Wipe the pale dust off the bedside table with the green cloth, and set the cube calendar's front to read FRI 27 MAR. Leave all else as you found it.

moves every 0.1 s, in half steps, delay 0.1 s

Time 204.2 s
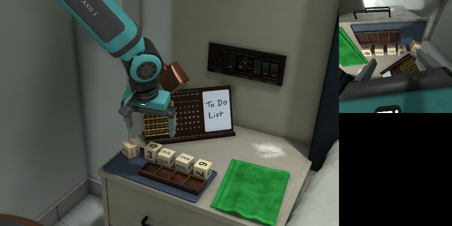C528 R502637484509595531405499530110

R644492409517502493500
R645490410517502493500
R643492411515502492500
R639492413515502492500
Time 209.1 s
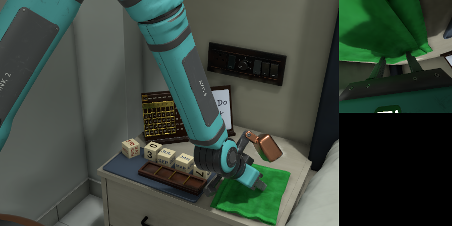C528 R565671480554569548434500575046

R503504504499500502490
R503504504499500502490
R504504502499500502490
R504504502498500499490
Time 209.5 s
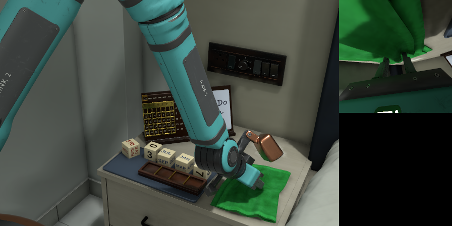C528 R565671480554569548434499575026

R504504502498500499490
R504504505498500499490
R503504504500500500491
R503504504499500502491
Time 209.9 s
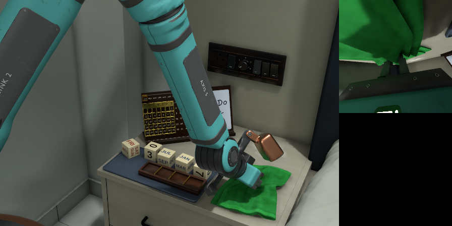C528 R566671481554569548434500575010

R502504501499500502495
R502504501499500502495
hold
hold
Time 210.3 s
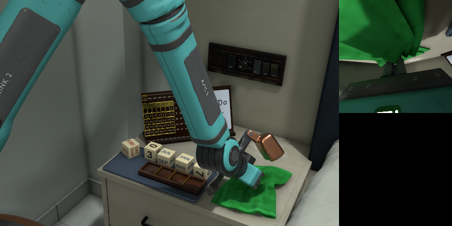C528 R566671481554569548434500575008

hold
R515500524501500498500
R532498551502500496500
R553498583503500495500
R567500604504500493500
